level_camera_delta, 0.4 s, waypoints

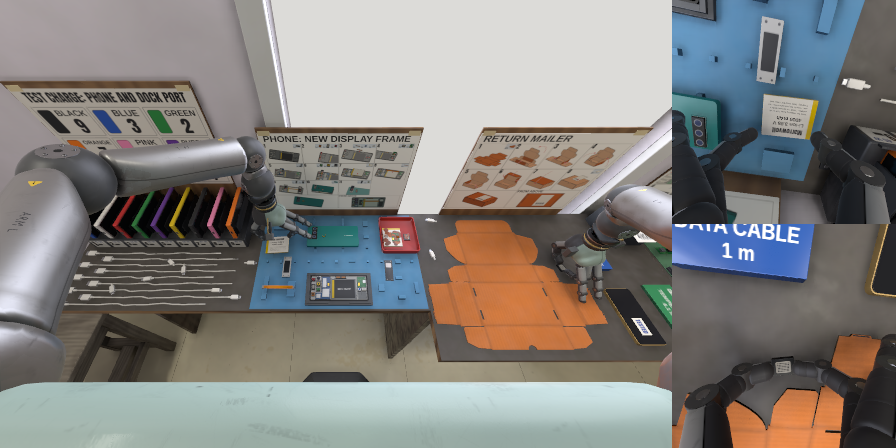R 697 723 355, 12 99 -2, 18 -4 -98, 18, tips 0 -19 129, 23 102 130, 0 16 131, -23 102 130. L -186 674 444, 1 100 -1, -99 1 -11, 61, tips 0 40 145, 23 -103 129, 0 -38 147, -23 -103 129. Base. Head 0 54. Camera 724, 0 81 59, 100 0 0

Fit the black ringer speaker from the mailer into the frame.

R500501500500500500485t500504499i500490508m500495498r500491508 L500500500500500500501t500499500i500500500m500499500r500500500 B500500500 E501500
